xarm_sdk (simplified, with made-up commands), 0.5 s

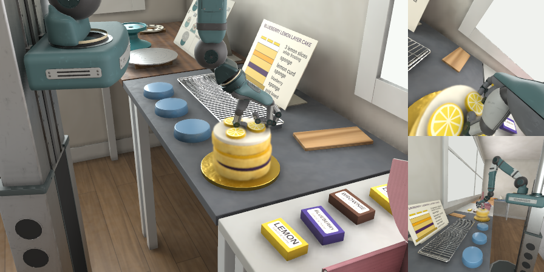R 465 -7 977, 0 0 -100, 100 -6 0, 27, tips 16 18 107, 16 76 108, 6 43 73. Camera 269 -979 1469, 6 89 -46, 100 -7 -1
arm.set_servo_cartesian([464.5, -7.4, 977.2, 179.9, -0.1, 86.6])
arm.set_gripper_position(238)
arm.move_thumb(15.6, 17.7, 106.7)
arm.move_index(16.1, 76.0, 107.9)
arm.move_middle(6.3, 43.4, 72.7)

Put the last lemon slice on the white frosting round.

arm.set_servo_cartesian([465.2, -7.4, 995.9, 179.9, -0.1, 86.6])
arm.set_gripper_position(545)
arm.move_thumb(13.6, -8.6, 123.9)
arm.move_index(14.6, 103.4, 124.5)
arm.move_middle(6.3, 43.4, 73.7)
